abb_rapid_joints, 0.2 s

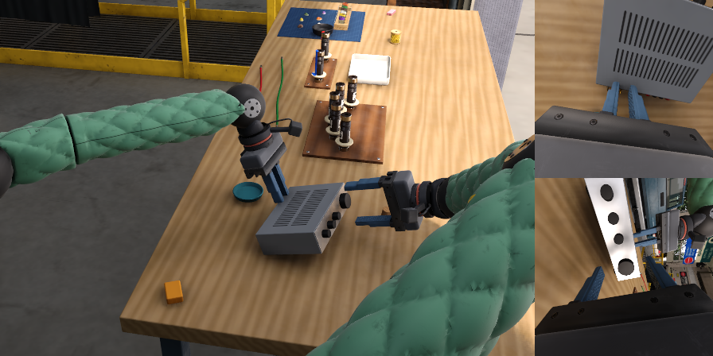R joints -58 141 15 79 40 62 144, 906 -374 82, 21 91 -35, 8 34 94, 73. L joints 91 4 -92 56 110 -74 126, 941 -212 60, -9 -38 -92, -98 22 0, 17. Torso joints 573. Camera -88 -383 813, 81 16 -56, 19 -98 0
T_ROB_R: MoveAbsJ [-58.2,140.9,15.3,79.0,40.0,62.3,144.3], vmax, fine, tool0;
T_ROB_R: g_MoveTo 73.0;
T_ROB_L: MoveAbsJ [90.5,3.8,-92.4,55.8,109.9,-73.7,126.2], vmax, fine, tool0;
T_ROB_L: g_MoveTo 17.5;
Set_torso [572.7];

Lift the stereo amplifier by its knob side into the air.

T_ROB_R: MoveAbsJ [-58.9,142.1,16.4,79.3,40.1,60.5,144.7], vmax, fine, tool0;
T_ROB_L: MoveAbsJ [90.2,3.6,-92.7,55.7,109.6,-73.5,126.2], vmax, fine, tool0;
T_ROB_L: g_MoveTo 17.3;
Set_torso [571.5];
